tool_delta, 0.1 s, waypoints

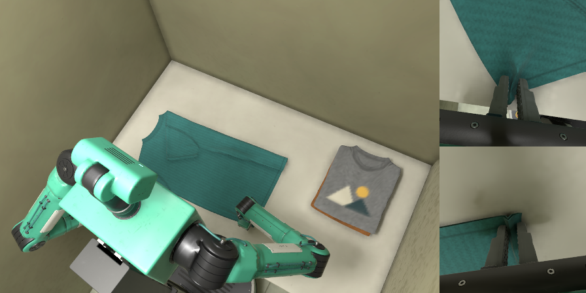R -99 1778 484, 0 100 0, -51 0 -86, 13. L -603 1775 606, 17 94 30, 87 0 -50, 12. Base. Camera 1792, -12 89 43, 99 13 0

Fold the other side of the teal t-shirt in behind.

R501500503500500501497 L499500502500498499501
